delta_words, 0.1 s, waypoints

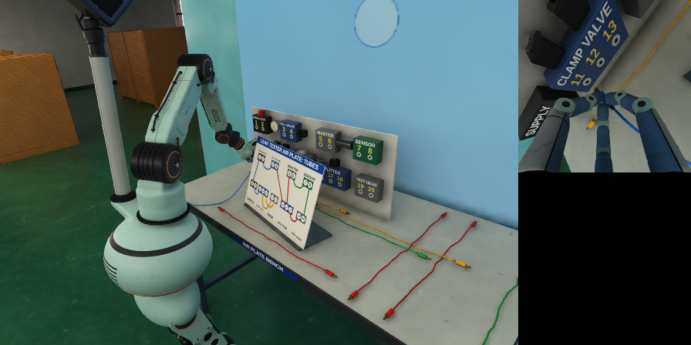R -33 616 1493, 60 72 35, -47 67 -57, 6, tips 0 -12 147, 10 3 145, -10 3 145. Base. Camera 738, -3 41 91, 100 7 0

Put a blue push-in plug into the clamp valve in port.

R right 7 down 5 away 4 tipaway 0 close 6t500500500i490499495m509499496 B500500500
